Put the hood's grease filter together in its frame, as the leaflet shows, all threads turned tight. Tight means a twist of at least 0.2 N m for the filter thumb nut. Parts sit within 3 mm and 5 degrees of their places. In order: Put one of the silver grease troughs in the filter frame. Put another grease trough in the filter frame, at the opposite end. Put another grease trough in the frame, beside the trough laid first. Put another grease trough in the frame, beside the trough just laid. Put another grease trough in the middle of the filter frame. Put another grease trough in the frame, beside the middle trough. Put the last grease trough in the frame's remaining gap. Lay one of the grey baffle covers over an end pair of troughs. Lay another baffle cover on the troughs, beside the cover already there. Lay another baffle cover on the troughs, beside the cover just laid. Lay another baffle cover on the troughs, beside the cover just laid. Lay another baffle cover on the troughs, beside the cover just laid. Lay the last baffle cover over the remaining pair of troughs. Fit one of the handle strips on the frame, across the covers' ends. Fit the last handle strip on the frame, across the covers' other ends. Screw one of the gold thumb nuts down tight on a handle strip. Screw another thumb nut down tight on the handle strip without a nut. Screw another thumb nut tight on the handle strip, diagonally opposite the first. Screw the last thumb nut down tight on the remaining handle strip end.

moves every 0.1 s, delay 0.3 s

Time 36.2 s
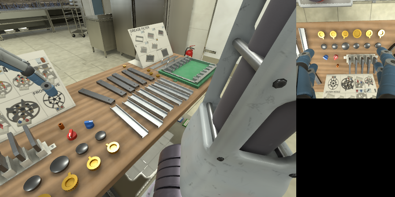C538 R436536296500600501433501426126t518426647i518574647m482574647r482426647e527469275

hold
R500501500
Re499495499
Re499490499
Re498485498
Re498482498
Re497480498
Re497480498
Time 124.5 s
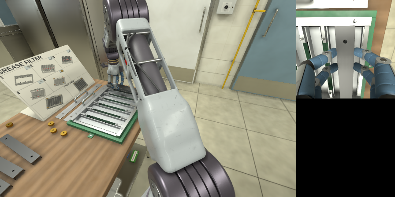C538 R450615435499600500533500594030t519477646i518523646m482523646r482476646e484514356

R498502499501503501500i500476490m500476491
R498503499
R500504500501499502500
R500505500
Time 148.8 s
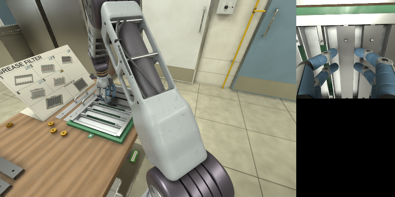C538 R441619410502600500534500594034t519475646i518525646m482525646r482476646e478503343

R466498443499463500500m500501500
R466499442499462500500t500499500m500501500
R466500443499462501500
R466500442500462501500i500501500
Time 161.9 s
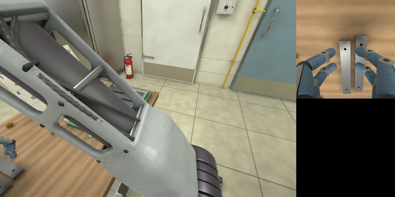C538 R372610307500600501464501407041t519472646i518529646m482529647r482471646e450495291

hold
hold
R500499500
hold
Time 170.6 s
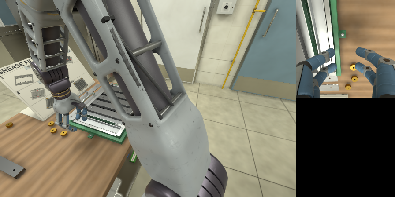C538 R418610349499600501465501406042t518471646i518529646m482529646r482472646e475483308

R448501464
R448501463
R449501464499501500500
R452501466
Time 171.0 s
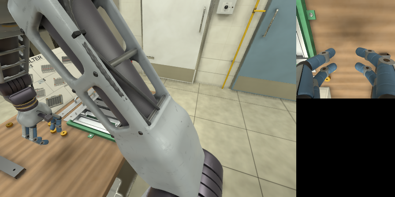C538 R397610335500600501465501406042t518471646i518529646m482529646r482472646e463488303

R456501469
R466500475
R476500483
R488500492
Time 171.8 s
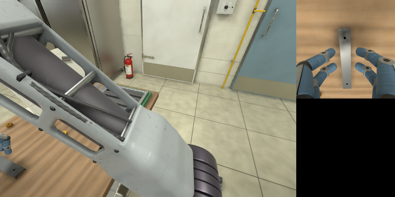C538 R365610313500600500464500407042t518471646i518529646m482529646r482472646e444500294

R500507501500499500500
R499515502
R498524503
R498528503500499500500
R499528502
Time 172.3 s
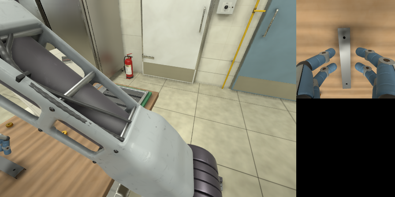C538 R365611313500600500464500407042t518471646i518529646m482529646r482472646e444501294

R500523501t500501500i500499500
R500517500t500504500i500496500m500496500r500504500
R500513500
R500508500t500504500i500496500
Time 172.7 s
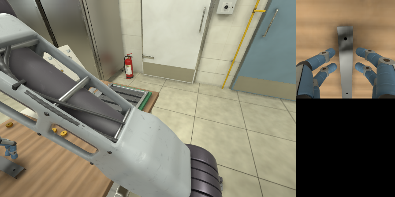C538 R365621314501600500466500406042t518471646i518529646m482529646r482472646e440506295

R500504500t500504500i500496500m500501500r500504500
Rt500499500i500496500
Rt500501500i500499500m500500501r500500501
Rt500506498i500491497m500490498r500508498
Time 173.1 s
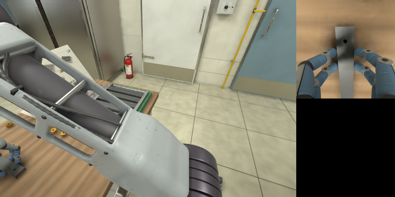C538 R364627314500600500466500406035t518475646i518526646m482526646r482475646e438508296

Rt500513496i500482494m500481495r500517494
Rt500517494i500476491m500477491r500523491
R500496500m500478492
R500488500i500478492
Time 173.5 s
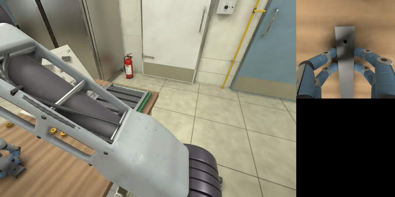C538 R364627314500600500466500406032t518476646i518524646m482525646r482476646e437508296

R501475501m500479493
R504463503t500515495
R517462511
R536472522
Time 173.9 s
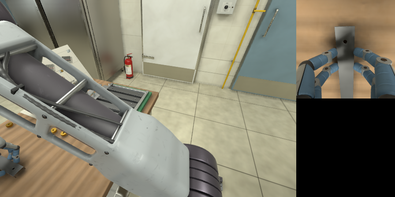C538 R365625314500600500466500406030t518477646i518523646m482524646r482477646e438508296

R552485530
R558494534
R559498535
R559499535
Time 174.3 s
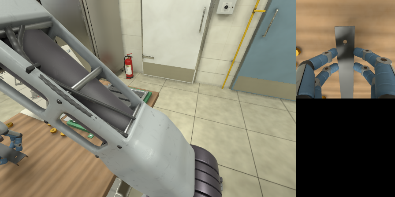C538 R374612320500600500466500406030t518477646i518523646m482524646r482477646e447498296

R558499534
R558499534
R559499534
R559499535
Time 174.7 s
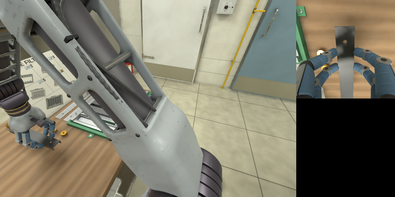C538 R399611333500600500466500406030t518477646i518523646m482524646r482477646e462489302

R559501535501499500500
R558502535
R556505533
R553508531
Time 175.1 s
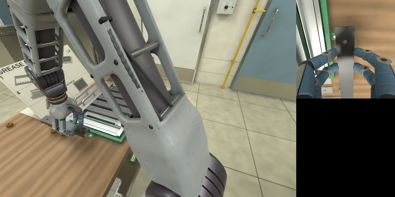C538 R422611347500600500466500406030t518477646i518523646m482524646r482477646e475483307

R545509526
R534507520
R520505512
R509502505
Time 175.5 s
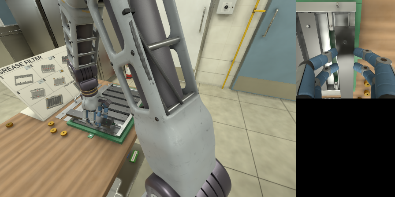C538 R445614360500600500467500406030t518477646i518523646m482524646r482477646e485481312

R502500501
hold
hold
R500501500499501499500
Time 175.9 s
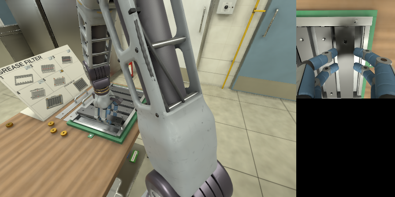C538 R453615365500600500467500406030t518477646i518523646m482524646r482477646e489481316

R500502500499502498500
R500503500499502498500
R500504499499501498500
R500505500
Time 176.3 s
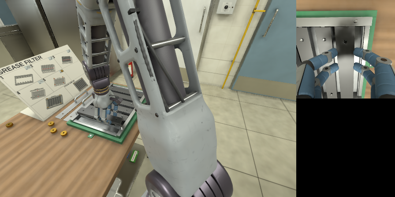C538 R453616365501600499466500406030t518477646i518523646m482524646r482477646e488481316

R499505500500500499500
R498504501
R497504501500500501500
R499504501501500503500
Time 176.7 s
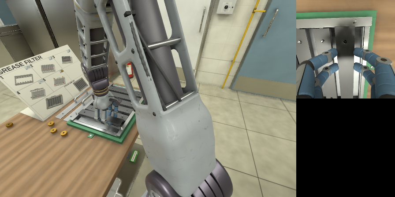C538 R453617364504600498465500407030t518477646i518523646m482524646r482477646e487482318

R501505500501500503500
R501505500501500503500
R501506500501500503500
R501505499
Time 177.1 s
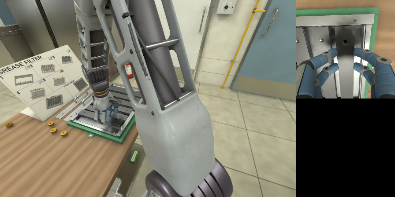C538 R452619365502600499465500406030t518477646i518523646m482524646r482477646e486483319

R500505499
R500504500
hold
hold
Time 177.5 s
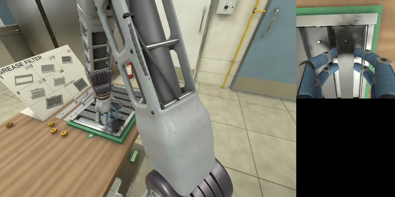C538 R452622365499600500465500406030t518477646i518523646m482524646r482477646e486483319

R500500500
hold
hold
hold
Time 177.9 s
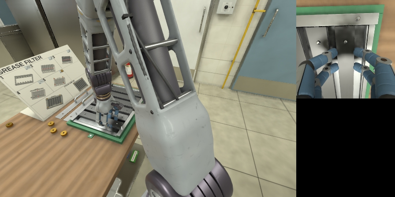C538 R452622365499600500465500406030t518477646i518523646m482524646r482477646e486484320

Rt500508498i500489497m500489497r500511497
R499500499t500501500i500499500m500499500r500501500
Rt500499500i500501500m500501500r500499500
R499498498
R500492499t500499500i500501500m500501500r500499500
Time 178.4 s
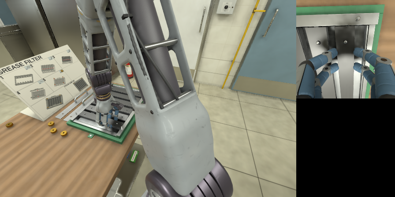C538 R452623365499600500465500406030t518477646i518524646m482524646r482477646e486484320

R499483500500501500500t500502500i500497500m500497500r500503500
R493473504500506500500t500509498i500488497m500488497r500513497
R484468509500513500500t500515495i500480493m500479493r500521493
R471474518500524500500t500516494i500478492m500477491r500523491
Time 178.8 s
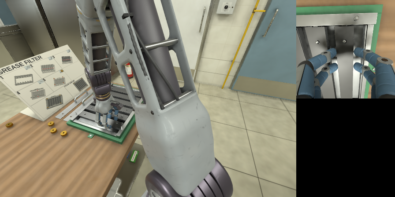C538 R452621364499600500465500406034t518474646i518525646m482525646r482474646e486483319

R460485525499534499500t500497502i500505503m500505503r500495503
R453494528499539499500t500494504i500507505m500507505r500492505
R452497529500540500500t500492504i500513506m500512505r500488505
R452498529500540500500r500494502
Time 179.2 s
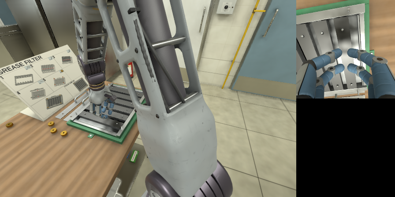C538 R446610368499600501448500414003t518489642i518508641m482508641r482493641e487481315

R453498529500540500500m500504501
R453498528500540500500
R453498528500540500500
R456498527500538500500
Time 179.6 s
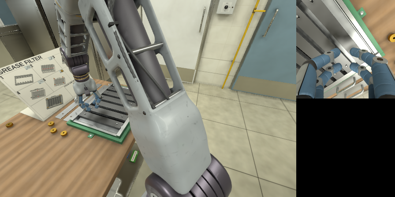C538 R427608380500600500411500454020t518482646i518518646m482518646r482483646e477489323

R460498524500534501500
R469498518500526501500
R479500513500518501500
R490500507501510500500
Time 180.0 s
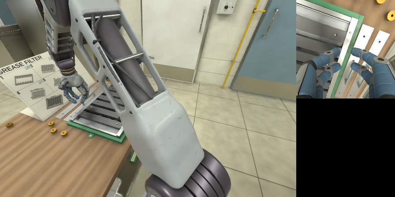C538 R408607391501600500400501508021t518481646i518519647m482519647r482481647e465501331

R496500502
hold
R500500500
hold
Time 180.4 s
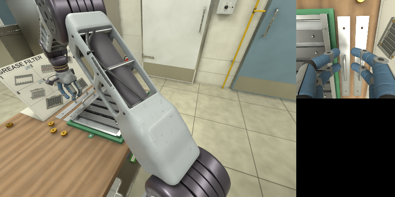C538 R399606397500600500407500536021t518481646i518519647m482519647r482481647e460508335

R502501504
R505504510
R509508519
R513513528
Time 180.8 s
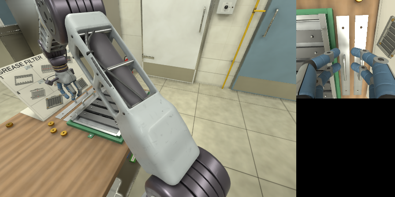C538 R399606397500600500407500536021t518481646i518519647m482519647r482481647e460508335

R515516535500499500500
R516518537
R513519531
R509521519
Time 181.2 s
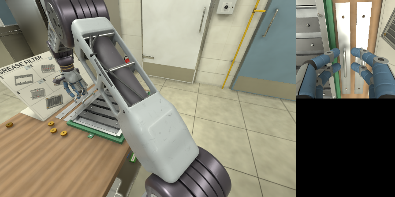C538 R403610406500600500407500536021t518481646i518519647m482519647r482481647e460511339

R504520509t500503500i500497500m500497500r500504500
R502516503t500504500i500495500m500495500r500505500
R500511501t500504500m500495500r500505500
R500506500t500504500i500495500m500495500r500505500
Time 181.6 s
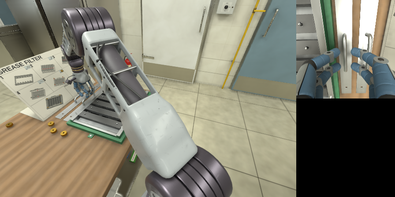C538 R408618416500600500406500535021t518482646i518519647m482519647r482481647e461520347

Rt500504500i500495500m500495500r500505500
Rt500504500i500495500m500495500r500505500
Rt500499500i500495500m500495500r500501500
Rt500501500i500499499m500499499r500502499
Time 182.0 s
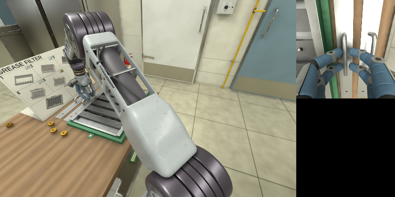C538 R408622417500600500406500535011t518487646i518514647m482514647r482487647e461522349

Rt500508496i500488494m500488494r500513494
R500499499t500517493i500479489m500479489r500524488
R500492500t500521489i500472484m500472484r500531482
R500482500r500529484
R501467499t500518490
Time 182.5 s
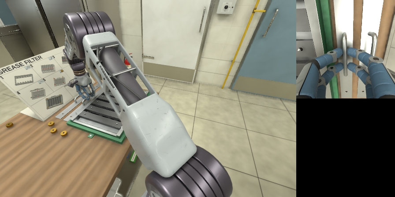C538 R408622417500600500406500535007t519488646i518510646m482510646r482488647e461522349

R506457495
R522460485t500518491
R540471473499499500500
R552485464
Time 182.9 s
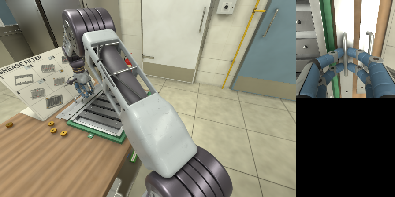C538 R408616416500600500406500535004t519490646i518510646m482510646r482490646e462519347

R556493462
R557498461
R557498461
R556498461500499500500
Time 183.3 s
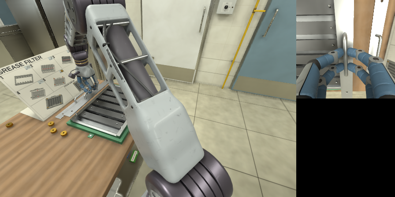C538 R421604407500600500406500534004t518490646i518510646m482510646r482490646e472502338

R556497462
R554497463
R549498466
R538498473
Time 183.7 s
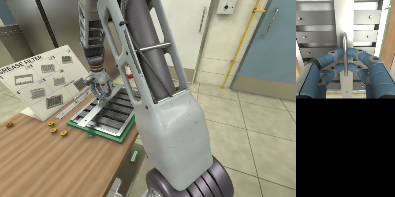C538 R444605391499600500406499534004t519490646i518510646m482510646r482490646e486487326

R527498482
R514498491
hold
hold
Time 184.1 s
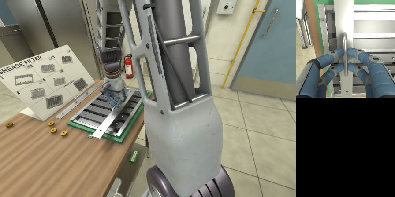C538 R464604377499600500406499533004t518490646i518510646m482510646r482490646e497479316

hold
hold
R506499505500501500500
R512500511500502501500
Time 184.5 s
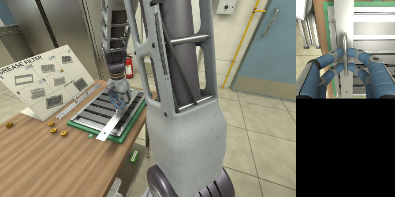C538 R467604375500600500406500533004t519490646i518510646m482510646r482490646e499477314

R519500517
R522500520500501501500
R523500520
R521502518
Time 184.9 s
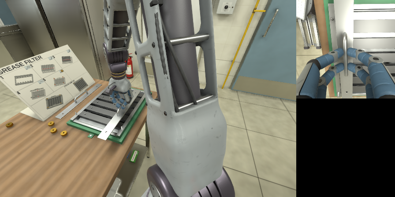C538 R470605377499600500406499534004t518490646i518510646m482510646r482490646e500478315

R517502515
R513503512
R509503508
R505504504
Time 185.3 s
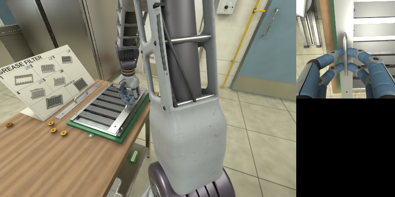C538 R478605385498600500406498535004t518490646i518510646m482510646r482490646e503479319

R502503502
R501503501
R500502500
R500503499
